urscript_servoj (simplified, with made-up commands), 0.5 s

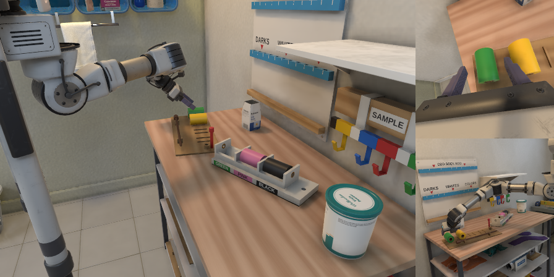R joints -3 96 -112 77 -122 88 116, 848 294 877, 63 -37 -69, -51 -86 0, 75. Torso joints 639. Base. Camera 75 -785 1307, 57 71 -42, 77 -63 -3
servoj([-0.0500, 1.6774, -1.9497, 1.3465, -2.1376, 1.5434, 2.0274])
rq_move(82)
set_torso([0.639])
set_base([0.000, 0.000, 0.0000])

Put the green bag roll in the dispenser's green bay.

servoj([-0.0570, 1.6218, -1.9842, 1.2835, -2.1765, 1.4863, 2.0237])
rq_move(100)
